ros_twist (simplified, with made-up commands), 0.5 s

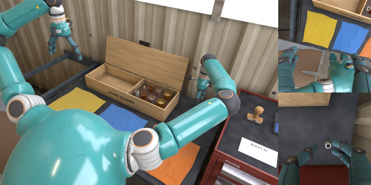R 615 -358 94, 0 0 -100, 98 -18 0, 33, tips 0 -26 146, 12 25 147, -12 24 147. L 364 246 361, 0 0 -100, 0 -100 0, 126, tips 0 75 145, 12 -74 147, -12 -74 147. Base. Camera -280 -339 789, 74 27 -62, 36 -93 2

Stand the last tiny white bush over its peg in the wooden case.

right_twist: {linear: {x: 0.012, y: -0.043, z: -0.083}, angular: {x: 0.00, y: -0.01, z: 0.02}}
right_gripper: {position: 0.033}
right_thumb: {thumb_x: 0.000, thumb_y: 0.000, thumb_z: 0.000}
right_index: {index_x: 0.000, index_y: 0.000, index_z: 0.000}
right_middle: {middle_x: 0.000, middle_y: 0.000, middle_z: 0.000}
left_twist: {linear: {x: 0.000, y: 0.000, z: 0.000}, angular: {x: 0.00, y: 0.00, z: 0.00}}
left_gripper: {position: 0.126}
left_thumb: {thumb_x: 0.000, thumb_y: 0.000, thumb_z: 0.000}
left_index: {index_x: 0.000, index_y: 0.000, index_z: 0.000}
left_middle: {middle_x: 0.000, middle_y: 0.000, middle_z: 0.000}
cmd_vel: {linear: {x: 0.000, y: 0.000}, angular: {z: 0.000}}
